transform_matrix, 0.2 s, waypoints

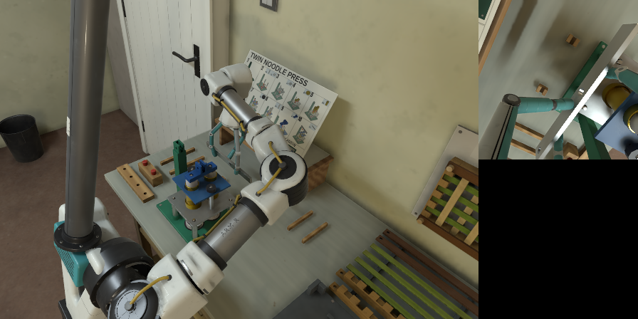R 605 146 177, -1 0 -100, -100 -2 1, 86, tips 0 19 187, 58 34 199, -53 31 200. Base. Camera 21 -544 929, 51 57 -64, 77 -64 4
matrix: 0.022 -1.000 -0.005 0.605 -1.000 -0.022 0.002 0.146 -0.002 0.005 -1.000 0.177; gripper: 0.086; thumb: 0.000 0.019 0.187; index: 0.058 0.034 0.199; middle: -0.053 0.031 0.200
base: 0.000 0.000 0.000

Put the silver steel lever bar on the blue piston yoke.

matrix: 0.023 -0.997 0.068 0.560 -1.000 -0.023 -0.002 0.141 0.003 -0.068 -0.998 0.235; gripper: 0.093; thumb: 0.000 0.035 0.177; index: 0.057 0.032 0.200; middle: -0.052 0.030 0.200
